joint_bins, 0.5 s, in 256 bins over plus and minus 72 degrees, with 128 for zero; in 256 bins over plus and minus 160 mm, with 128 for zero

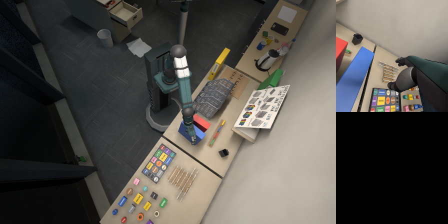R joints 20 14 118 15 -13, 536 -166 1149, -10 -11 -99, 98 -16 -8, 76, tips 8 41 123, 24 129 111, 4 134 118. Torso joints 768. Base. Camera 655 -474 2286, -28 23 -93, 57 82 3

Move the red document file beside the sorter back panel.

115 128 122 156 67 201 128 128 128 128 128 128 128 128 128 128 128 128 128
